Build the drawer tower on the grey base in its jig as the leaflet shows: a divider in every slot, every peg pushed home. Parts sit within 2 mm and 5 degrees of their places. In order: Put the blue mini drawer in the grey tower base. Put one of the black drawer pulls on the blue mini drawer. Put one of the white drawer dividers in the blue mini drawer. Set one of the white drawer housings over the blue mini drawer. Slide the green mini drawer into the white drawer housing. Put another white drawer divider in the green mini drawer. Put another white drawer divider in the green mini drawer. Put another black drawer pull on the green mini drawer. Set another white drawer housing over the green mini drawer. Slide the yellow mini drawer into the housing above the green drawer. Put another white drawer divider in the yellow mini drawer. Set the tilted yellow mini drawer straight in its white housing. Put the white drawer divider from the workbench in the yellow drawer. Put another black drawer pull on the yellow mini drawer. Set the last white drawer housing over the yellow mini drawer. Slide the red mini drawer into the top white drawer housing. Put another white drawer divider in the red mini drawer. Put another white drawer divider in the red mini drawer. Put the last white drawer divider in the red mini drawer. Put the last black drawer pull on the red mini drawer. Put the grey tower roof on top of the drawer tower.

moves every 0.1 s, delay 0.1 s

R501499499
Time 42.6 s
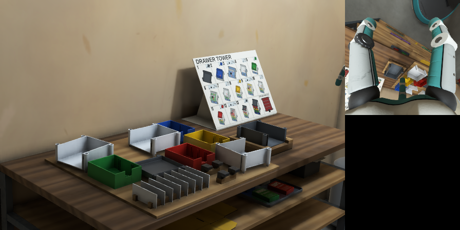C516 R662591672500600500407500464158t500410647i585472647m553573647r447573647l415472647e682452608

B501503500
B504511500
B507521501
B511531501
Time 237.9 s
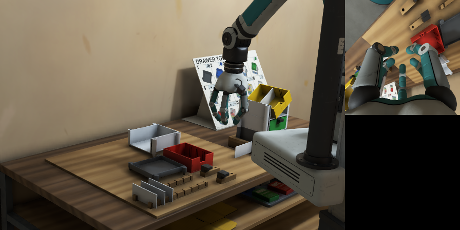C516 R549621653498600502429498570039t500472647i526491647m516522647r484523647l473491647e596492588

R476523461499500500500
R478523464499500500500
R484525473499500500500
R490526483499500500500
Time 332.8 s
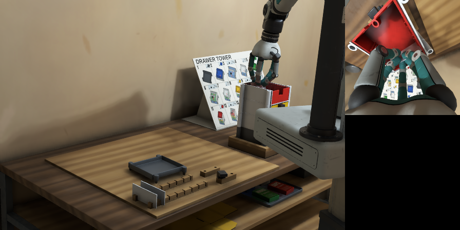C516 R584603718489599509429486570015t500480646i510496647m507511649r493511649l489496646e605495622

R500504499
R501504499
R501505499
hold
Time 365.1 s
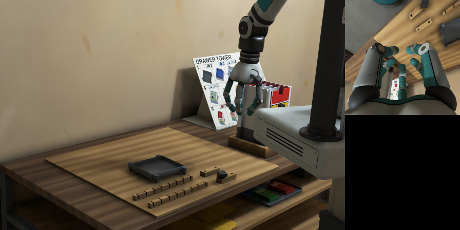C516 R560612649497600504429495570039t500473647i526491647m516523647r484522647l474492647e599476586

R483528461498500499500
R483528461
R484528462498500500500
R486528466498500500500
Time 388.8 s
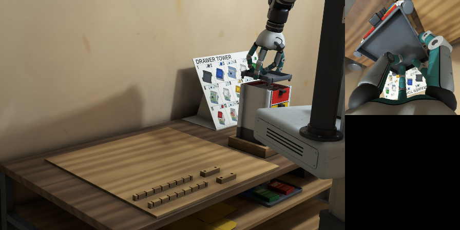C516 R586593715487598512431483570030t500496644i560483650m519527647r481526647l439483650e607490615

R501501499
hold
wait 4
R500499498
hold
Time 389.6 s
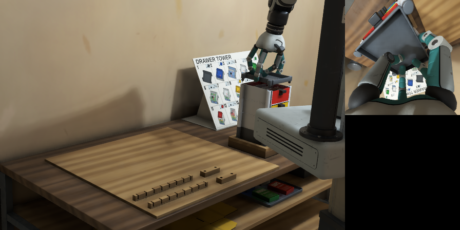C516 R586595716488598512431483570030t500496644i560483650m519527647r481526647l439483650e607490616

hold
hold
R501501499
R501503498501500499500
R502504498
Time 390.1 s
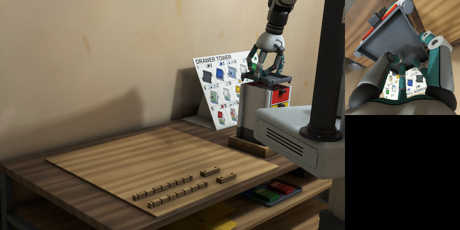C516 R586595715488598512431483570030t500496644i560483650m519527647r481526647l439483650e607490616

R501503498501500499500
R501504499
R501504499
R501505499
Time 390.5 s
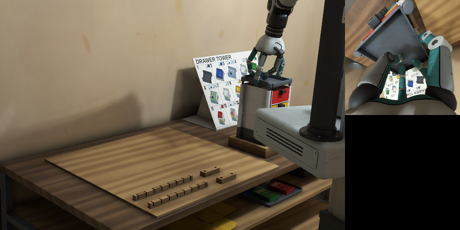C516 R586597715489598513430483570030t500496644i560483650m519527647r481526647l439483650e607490616

R501505499
R501504499
R501504499
R501504499
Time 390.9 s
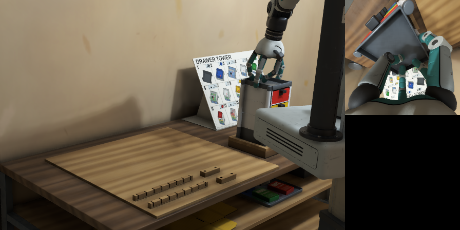C516 R586600715489598513430483570030t500496644i560483650m519527647r481526647l439483650e606491617

hold
R500503499
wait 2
Rt500496502i511497500m502503500r498503500l490497500
Rt500497502i515495498l487496499
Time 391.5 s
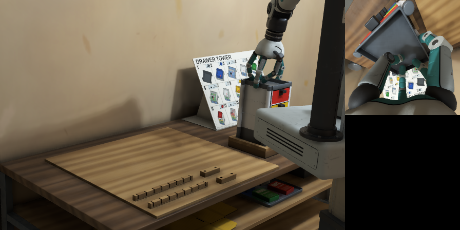C516 R586600715489599513430483570030t500496644i560484650m519527647r481526647l439483650e606491617

Rt500494503i518494497l483494497
Rt500491505i511496498l489496498
Rt500489506i504499500l496499500
R501503499t500487507i500500501l501501501
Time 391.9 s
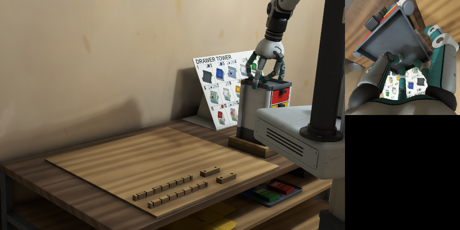C516 R586600715489598514430483570035t500496644i576478648m521529647r479529647l424477648e606491617

Rt500486507i498501501l503501501
Rt500486507
Rt500486506
hold
Rt500487505
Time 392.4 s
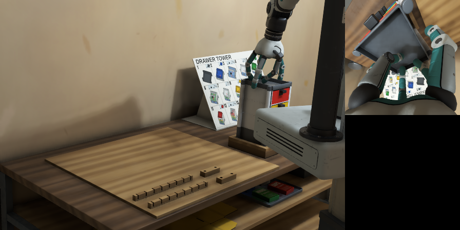C516 R585600715489598514430482569037t500493646i576479649m521529647r479529647l425478649e606491617

Rt500488504
R502504498t500489504
R502498498t500490504
R502490498t500492505
R502481498t500497504
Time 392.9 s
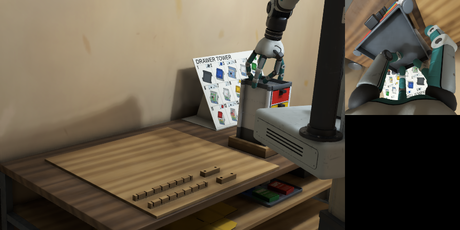C516 R586599715489599513430483570041t500487648i576479649m521529647r479529647l425478649e606491617

R501476499t500505500i500499500l500499500
R500480499t500506498i500498499l500498499
R500487499t500505497i500497499l499498498
R501494499i500498499
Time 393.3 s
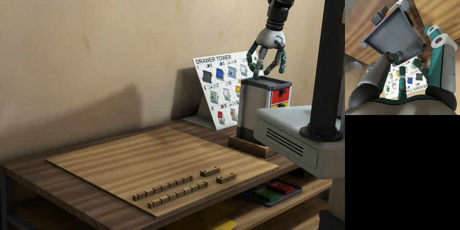C516 R586591715489598514430483570039t500490648i575477648m521529647r479529647l425477649e607489614

Ri500499499
hold
Rl500499499
R502499498t500490501i474508502m499499500r501499500l527508502
R506497493499500499500t500472501i461512500m501502500r499502500l539512500
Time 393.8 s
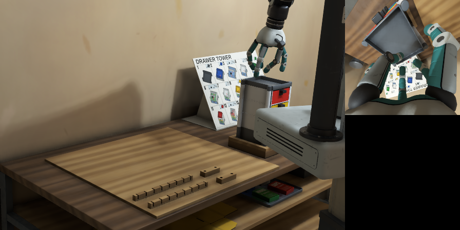C516 R586590715489599513430483570038t500492647i574476647m521529647r479529647l425476647e607488614

R513494487498500499500t500470500i470509499m503505500r497505500l530510499
R522490478497500498500t500475499i489503498m505507500r495508500l511504498
R530486470495501496500t500483499i503499499m506509500r494509500l497499499
R532485466495500496500t500487499i509497499m507509500r493509500l492497499
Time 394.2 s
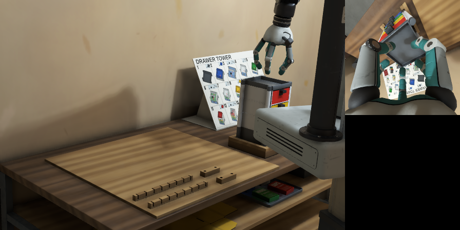C516 R593587708492599510430487570068t500458647i542486647m525535647r475535647l458487647e609485609

R533486466494500496500t500488499i510497499m507509499r493509499l490496499
R529488470495500496500t500489500i511497500m507509500r493509500l489496500
R524490476496500496500t500489500i511497500m507509500r493509500l489497500
R516493483496500497500t500489500i511496500m507510500r493509500l489497500
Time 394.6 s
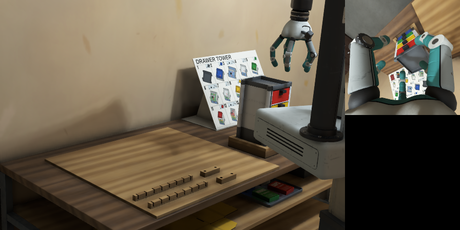C516 R607581694498600503430496571097t500443647i554483647m533546647r467546647l446482647e613479599

R510495490t500489500i511496500m507510500r493509500l489497500
R505498495t500489500i511496500m507510500r493510500l489496500
Rt500489500i511497500m507509500r493510500l489496500
R501499499t500489500i511497500m507509500r493509500l489496500
